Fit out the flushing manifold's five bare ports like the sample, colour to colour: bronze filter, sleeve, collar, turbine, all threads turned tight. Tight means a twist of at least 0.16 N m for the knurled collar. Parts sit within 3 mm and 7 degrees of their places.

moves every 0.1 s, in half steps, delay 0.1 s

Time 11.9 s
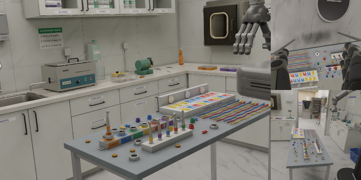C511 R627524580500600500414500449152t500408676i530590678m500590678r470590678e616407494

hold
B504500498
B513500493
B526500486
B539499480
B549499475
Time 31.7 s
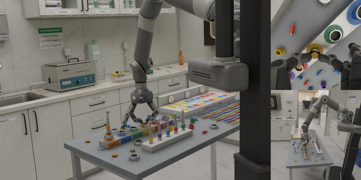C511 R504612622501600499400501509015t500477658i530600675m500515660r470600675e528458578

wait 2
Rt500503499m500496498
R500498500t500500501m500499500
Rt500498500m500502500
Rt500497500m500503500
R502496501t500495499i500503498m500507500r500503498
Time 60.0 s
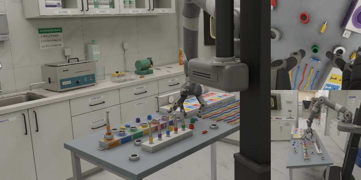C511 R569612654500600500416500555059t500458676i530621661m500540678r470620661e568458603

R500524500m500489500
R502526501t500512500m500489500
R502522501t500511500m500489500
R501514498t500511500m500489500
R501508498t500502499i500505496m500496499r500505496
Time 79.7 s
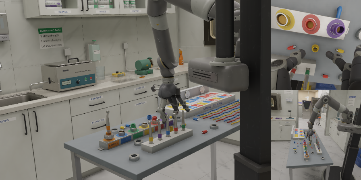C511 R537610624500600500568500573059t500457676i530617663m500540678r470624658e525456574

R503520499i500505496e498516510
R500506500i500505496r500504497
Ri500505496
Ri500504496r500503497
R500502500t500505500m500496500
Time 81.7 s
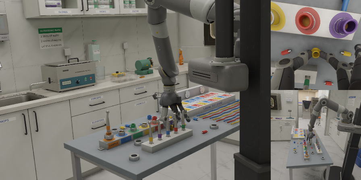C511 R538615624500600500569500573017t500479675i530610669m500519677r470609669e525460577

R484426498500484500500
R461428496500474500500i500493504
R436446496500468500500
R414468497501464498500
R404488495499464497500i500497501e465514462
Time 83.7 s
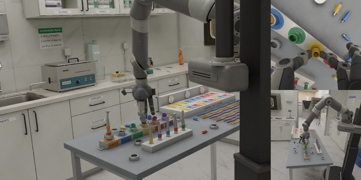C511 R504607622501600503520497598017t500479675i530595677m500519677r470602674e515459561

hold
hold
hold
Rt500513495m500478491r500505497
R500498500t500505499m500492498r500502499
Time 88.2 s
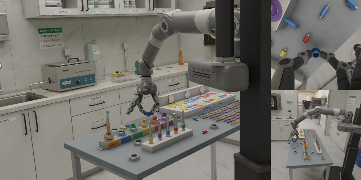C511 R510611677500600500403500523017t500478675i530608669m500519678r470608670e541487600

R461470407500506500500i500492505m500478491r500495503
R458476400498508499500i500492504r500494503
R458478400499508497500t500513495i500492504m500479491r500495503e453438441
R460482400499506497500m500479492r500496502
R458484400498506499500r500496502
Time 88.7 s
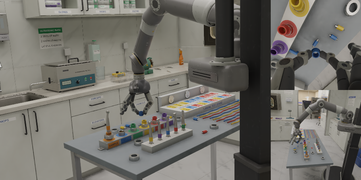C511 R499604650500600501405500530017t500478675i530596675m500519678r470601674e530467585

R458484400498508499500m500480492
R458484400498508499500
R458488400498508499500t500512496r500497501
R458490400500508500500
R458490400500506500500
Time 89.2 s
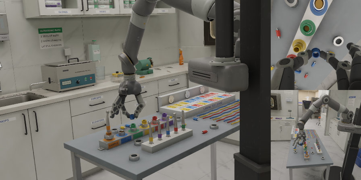C511 R487601622500600501407499537017t500478675i530595676m500519678r470596676e522455569

R458492400498506499500m500481492r500498501
R461498403498506499500e470488436
R464506412498506499500
R475514440
R487518470500502500500
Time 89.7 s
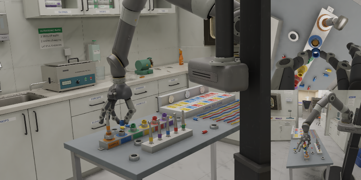C511 R477601598500600500409500542018t500478676i530595676m500519678r470595677e515452554

R495512490
R499504496
hold
hold
R502508501499500502500
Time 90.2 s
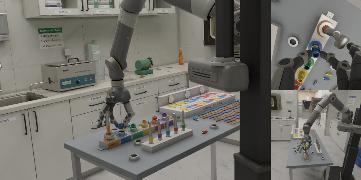C511 R476603596500600500409500542018t500478676i530595676m500519678r470595677e514453553

R504516501501500504500
R504518501
R503516499501500503500
R501512498
R502508501
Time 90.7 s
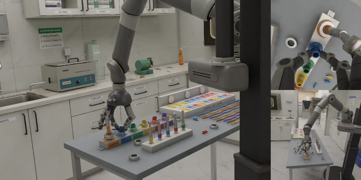C511 R477607596498600501410497543018t500478676i530595676m500519678r470595677e514455555

R499504502
R500502500
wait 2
Rt500506498m500490497
R500498500t500501500m500499500
Rt500498500m500501500
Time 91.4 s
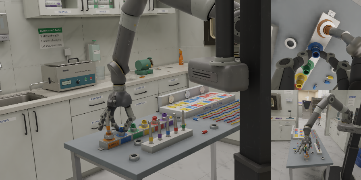C511 R477607596497600501410497542019t500478676i530595676m500520678r470595677e514455555

R500496500t500497500m500502500
R500484500t500496500m500503500
R498474499t500492500i500508496m500508500r500509496
R490476492t500484500i500518490m500516500r500517491
R475484482499502497500t500478500i500520488m500522500r500517490
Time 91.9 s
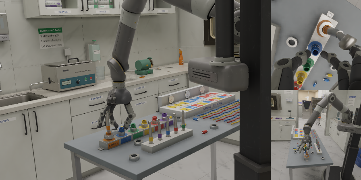C511 R476603596497600501409497542036t500469676i530602673m500528678r470602673e515452554

R452492463499504497500i500518488m500519500r500515490
R437498445501506498500t500488500i500513490r500513491
R432502429501506498500i500509493r500512491
R436508417499506497500i500506495
R449512411498508499500r500504496
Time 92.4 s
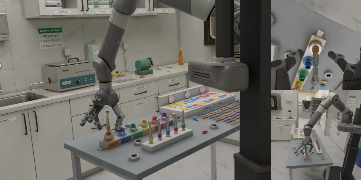C511 R460603579500600500412500547072t500452676i530623658m500547678r470622659e508457540

R466512407500508500500e480512431
R495514402500508500500
R522518404500508500500
R553518419500506500500
R575518434500506500500
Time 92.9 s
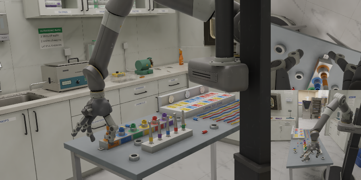C511 R461607554500600500416500554072t500451676i530624657m500547678r470624657e506455524

R589516449500508500500
R595516460500508500500
R594514475500506500500
R587514483498506499500
R563514491
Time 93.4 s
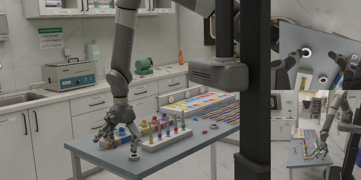C511 R486612544499600501420499559072t500451676i530624657m500547678r470624657e510448527

R539512497498502499500
R517506500
hold
R500500500
hold
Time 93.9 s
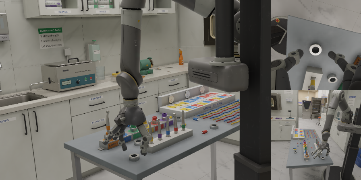C511 R491613543500600500420500560072t500451676i530624657m500547678r470624657e511448531

hold
hold
R502500501
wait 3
R500516500t500509500m500492500
R501530498t500512500m500488500
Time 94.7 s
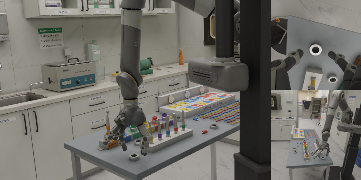C511 R491615543500600500420500560070t500452676i530624657m500546678r470624657e510449532

R501528498t500512500m500488500
R498518499500502500500t500512500m500488500
R500512500t500503499m500496499
R500506500t500510497i500496504m500486496r500496504
Rt500503500i500501500m500498500r500501500
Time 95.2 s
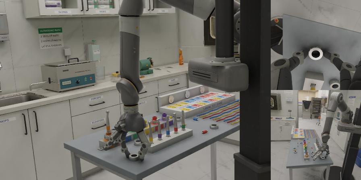C511 R491620543500600500421500561041t500466675i530624657m500530677r470624657e508454534

Rt500508498i500497502m500489497r500497503
Rt500515496i500496503m500479493r500496504
Rt500520494i500492507m500471489r500492507
Ri500493505r500491507
R500494500t500519494i500495504m500471490r500492506
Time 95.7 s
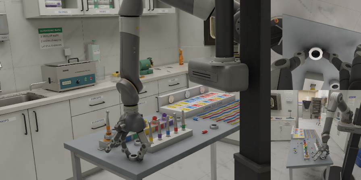C511 R491620543500600500421500561035t500469675i530614666m500528677r470617664e508454534

R500480500t500519494i500495503r500492506
R500464500i500493504m500472490r500492505
R500436500t500518494i500495503
R501410504t500517495i500493504m500474491r500497502
R498394510i500493504m500475491r500495503e553422447
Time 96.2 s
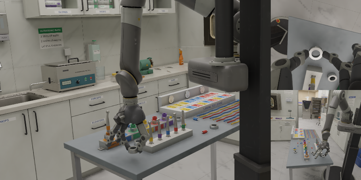C511 R491606544500600500421500561035t500469675i530606671m500528677r470606671e515442528

R496392516t500516495m500476491
R492394529i500496502r500497501
R488402545i500497501m500476492r500498501
R482418568
R478440585t500515496i500497501r500496502
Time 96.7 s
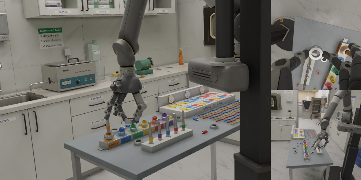C511 R488579554499600500421500561035t500469675i530598675m500528677r470602673e530425522

R472466601i500496501m500477492r500497501
R470488606
R470510606r500498501e466536552
R471526602r500496501e461548554
R475548593
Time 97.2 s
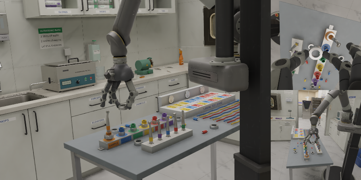C511 R481577582501600499421501561035t500469675i530594676m500528677r470597675e524433536

R480566580
R486582557t500514496m500478493
R490588533
R495572513
R499546504
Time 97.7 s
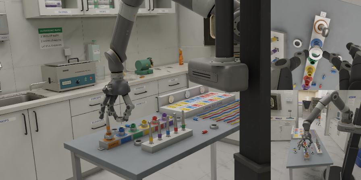C511 R477598596501600499421501561035t500469675i530594676m500528678r470594676e514451549

R501520498t500513496m500479493
hold
hold
hold
R502508501
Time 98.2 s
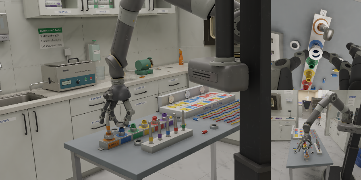C511 R477600596500600500421500561036t500469675i530594676m500528678r470594676e514452550

R501516503
R501522503
R500522500
R501522498
R500520500
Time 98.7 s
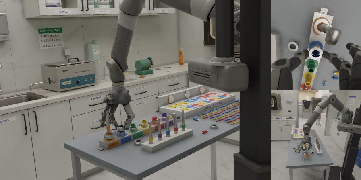C511 R477606596500600500421500561036t500469675i530594676m500528678r470594676e512456552

R499514502
R500510500502506501500
R502504501502544501500
R502500501500578500500e480514467
R500502500500558500500
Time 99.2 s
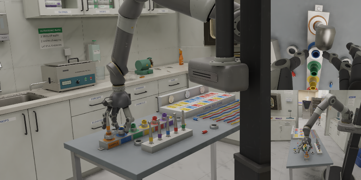C511 R477608597500600500443500582035t500469675i530594676m500527677r470595676e510459549

R498500499500520500500
R500500500
R500500500500500500500
R500500500
R500502500500502500500t500510497m500485495
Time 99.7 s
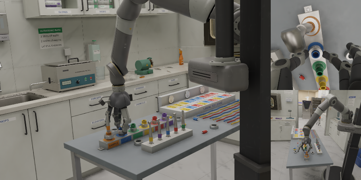C511 R477608596500600500451500587035t500469675i530594676m500527677r470595676e509459547

R500502500500508500500t500503499m500495499
R500502500500516500500t500499500m500501500
R500502500500520500500t500498500m500502500
R496502501500518500500t500497500m500503500
R480504503t500496500m500504500
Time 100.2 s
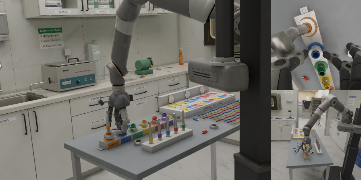C511 R477609596500600500463500593040t500466675i530594676m500529677r470595676e508460546

R461506509t500487500i500514493m500513500r500514493
R453504525500500500500t500477500i500517491m500520501r500520489
R455502543t500476499i500521488m500518500
R469500557t500479498i500515490r500515490
R485500560t500496500i500512491m500505500r500512491
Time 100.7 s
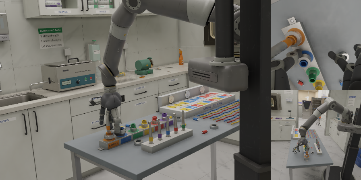C511 R466610605501600500465500594086t500440675i530615665m500550678r470615665e505470549

R502500558t500504500i500509493r500510493
R524500556t500511501
R546500542t500510501i500504497e512496526
R560502522500496500500t500505501e513484517
R553502496r500501499
